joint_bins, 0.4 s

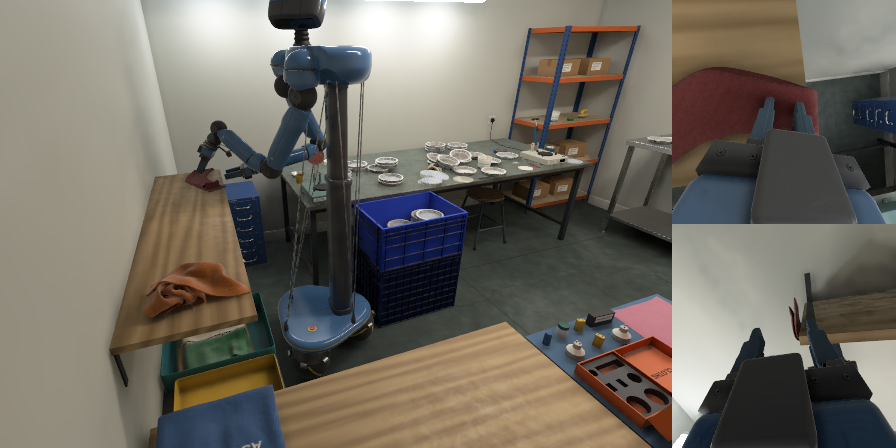R joints -24 -37 123 -74 -30 -102, 415 -186 1094, 98 -10 -18, 10 99 0, 62. L joints -42 24 101 -15 -97 23, 534 -121 1152, 50 -12 -86, -23 -97 0, 29. Torso joints 840. Base. Camera 363 1708 1676, -24 -87 -44, -96 27 -2

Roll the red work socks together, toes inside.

133 138 118 122 136 132 167 126 126 131 127 127 129 78 128 128 128 128
